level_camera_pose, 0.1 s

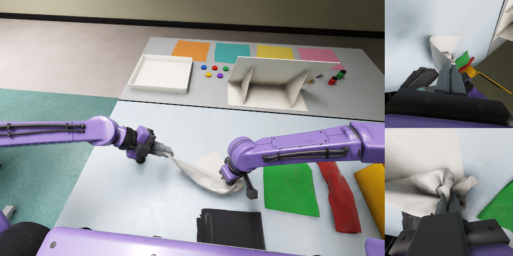R 142 621 210, 0 100 0, 90 0 44, 8. L -88 521 273, 74 67 5, 54 -64 54, 6. Base. Head 6 54. Camera 685, 0 81 58, 100 0 0
R535655303500600500590500544008 L478630318574567505554436554006 B500500500 E500500

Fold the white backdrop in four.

R536656302501600500590499544005 L478630318574567505554436554000
